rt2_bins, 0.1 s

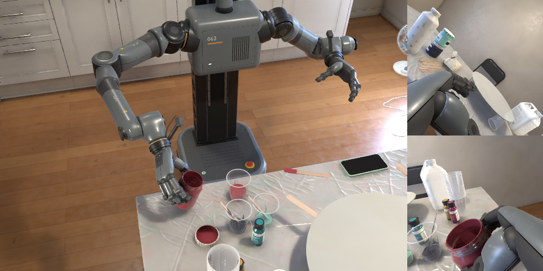R 730 -276 99, 37 60 -71, 88 -48 5, 61, tips 17 8 124, 27 85 125, 6 87 125, -16 86 121. L 494 272 208, 68 -72 -14, -72 -69 5, 96, tips 17 13 122, 29 -106 124, 6 -107 125, -18 -107 121. Camera 1517 -386 1018, -73 14 -67, 21 98 -2

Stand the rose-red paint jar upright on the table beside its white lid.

0 131 119 125 140 124 128 132 128 128 128 128 128 128 128 128 128 128 128 128 128 128 128 128 128 128 0 128 128 128 128 128 128 128 128 128 128 128 128
